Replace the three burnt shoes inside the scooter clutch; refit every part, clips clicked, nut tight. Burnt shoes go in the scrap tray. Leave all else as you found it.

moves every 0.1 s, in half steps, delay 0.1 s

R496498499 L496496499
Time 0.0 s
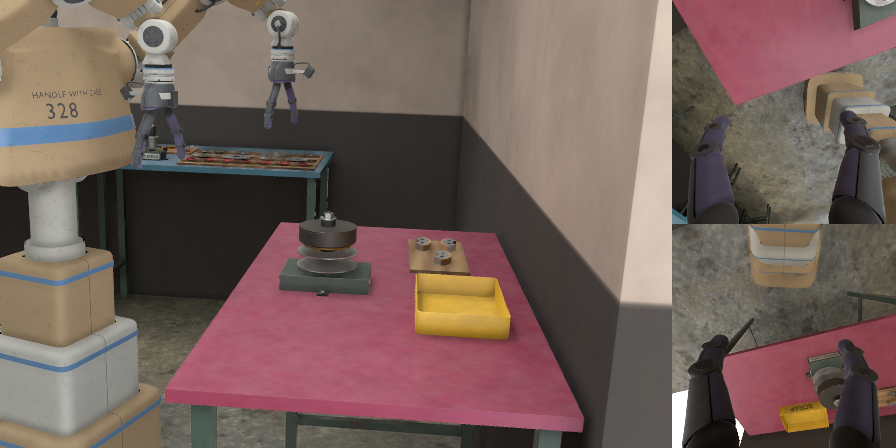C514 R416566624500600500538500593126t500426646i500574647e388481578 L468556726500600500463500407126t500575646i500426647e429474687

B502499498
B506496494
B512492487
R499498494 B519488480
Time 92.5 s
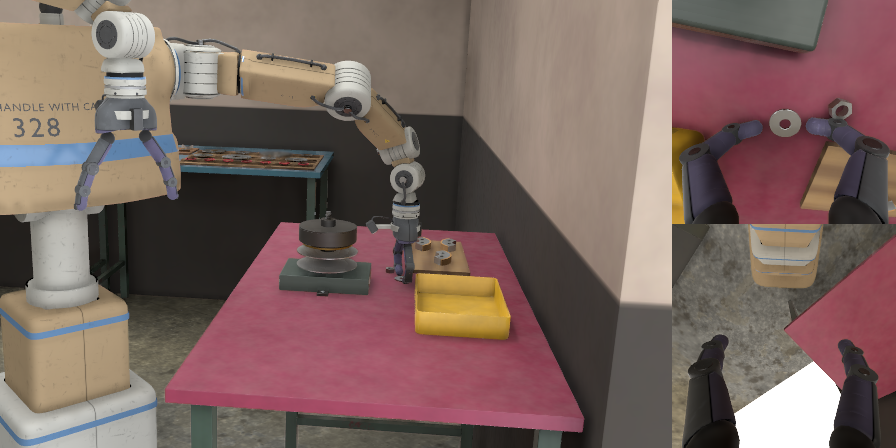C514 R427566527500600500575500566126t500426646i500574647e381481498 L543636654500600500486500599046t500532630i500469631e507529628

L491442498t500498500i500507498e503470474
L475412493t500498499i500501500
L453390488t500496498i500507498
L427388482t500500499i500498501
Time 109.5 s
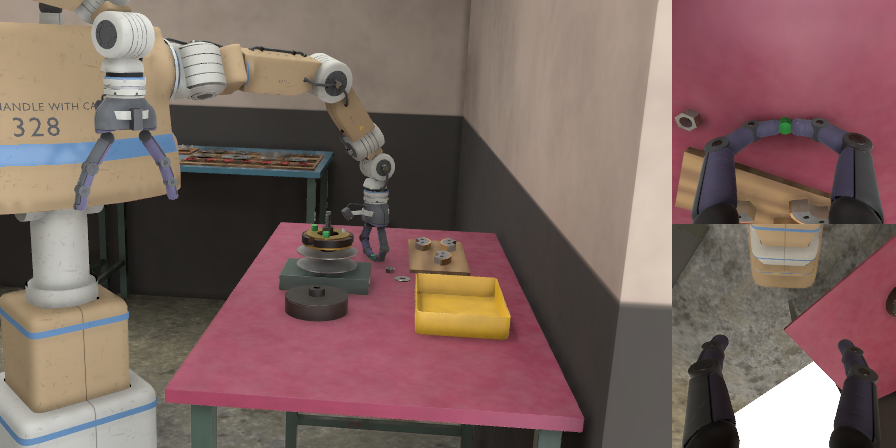C514 R427566527500600500575500566126t500426646i500574647e381481498 L528636692501600500457500590009t500514629i500489631e495525662

Lt500502500i500499500
Lt500504500i500497500
Lt500508500i500491500
Lt500509500i500489499
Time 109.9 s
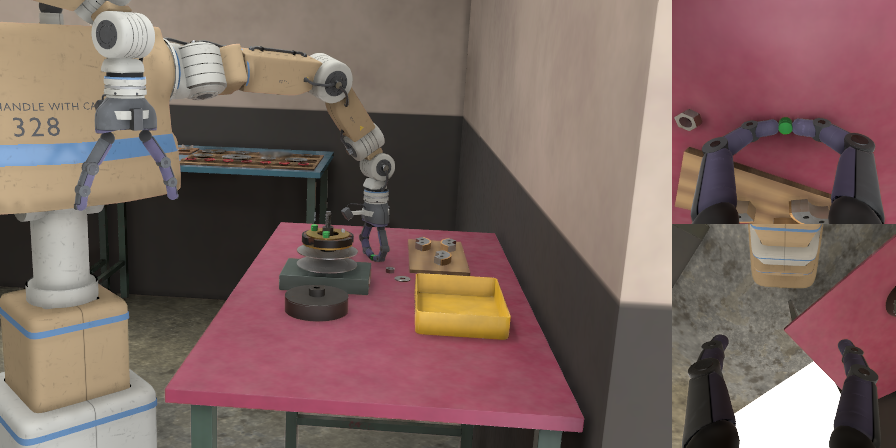C514 R427566527500600500575500566126t500426646i500574647e381481498 L528636692501600500457500590018t500519630i500485631e495525662

Lt500504500i500492499
Lt500500501i500497500
hold
Lt500499500
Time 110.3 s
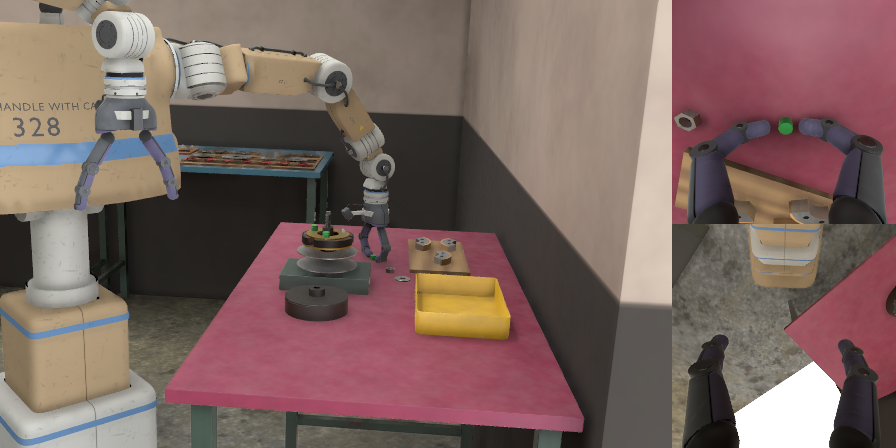C514 R427566527500600500575500566126t500426646i500574647e381481498 L528636692501600500457500590029t500523630i500478631e495525662

Lt500499500
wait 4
L496492499
hold
L494492498
hold
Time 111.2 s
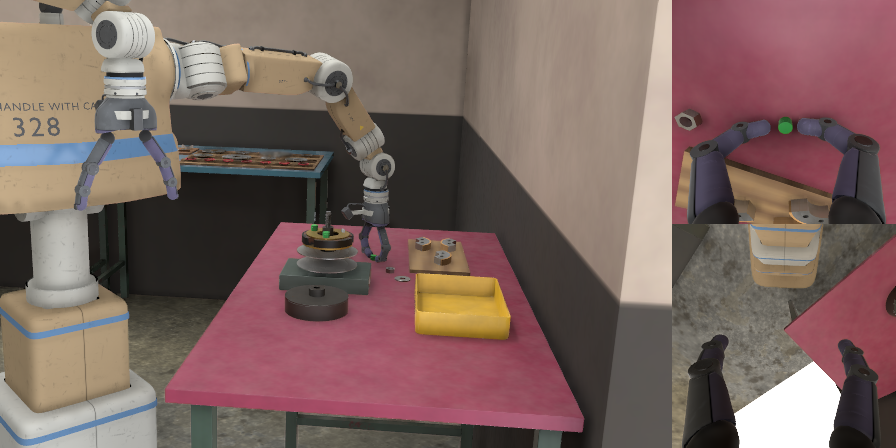C514 R427566527500600500575500566126t500426646i500574647e381481498 L528636692501600500457500590028t500522630i500478631e496525662

hold
L496474499
L494450498500502500500
L486422483500510500500
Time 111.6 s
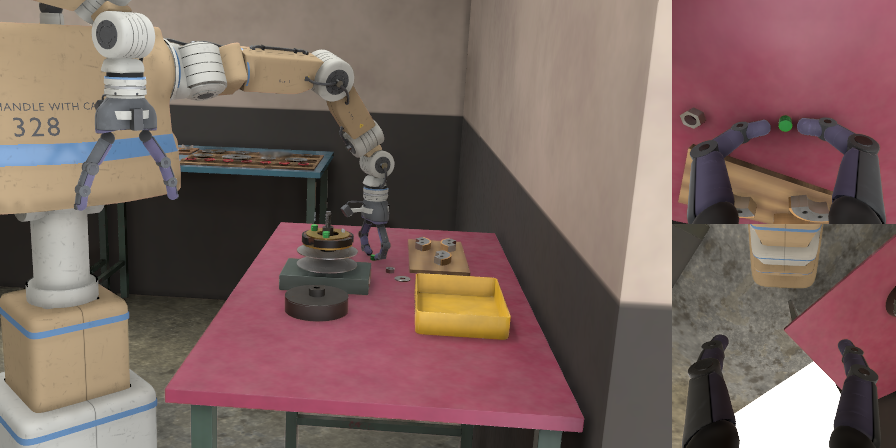C514 R427566527500600500575500566126t500426646i500574647e381481498 L528631692501600500457500590028t500522630i500478631e497521660

L471406469500522500500
L455402450500534500500
L442406435499544502500
L433414421500554503500
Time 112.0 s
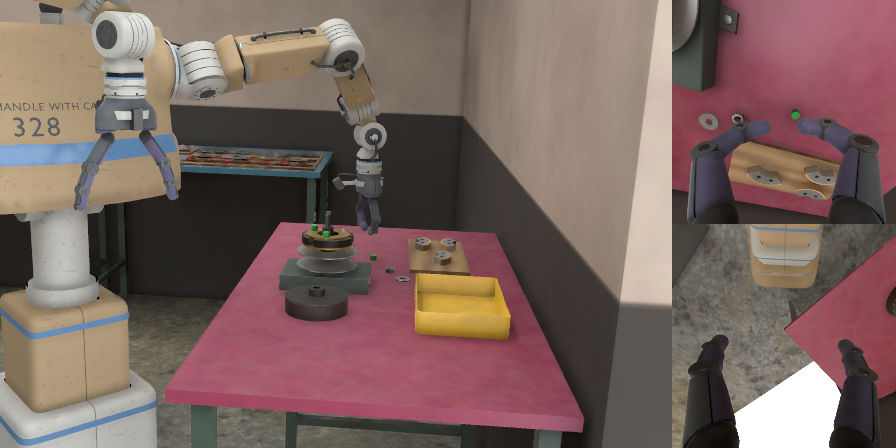C514 R427566527500600500575500566126t500426646i500574647e381481498 L519610680502600501482500598028t500522630i500478631e503505643

L428426415500558503500
L421434410500564503500
L420446408499564504500e488458407
L420458406499566504500
